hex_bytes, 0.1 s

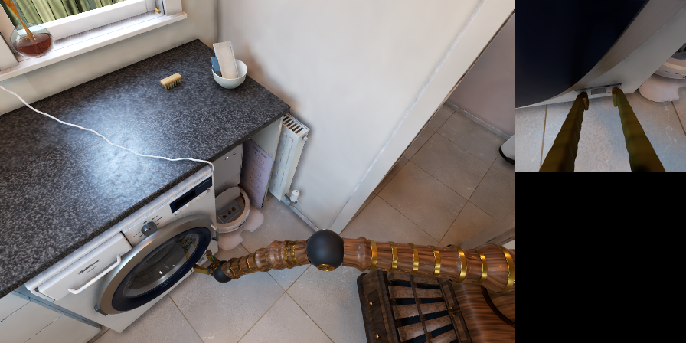R -156 1586 519, -37 84 39, 72 0 69, 64. Camera 1712, 7 81 59, 100 -9 0

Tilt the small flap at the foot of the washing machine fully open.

8017FF7FB800800800BF4
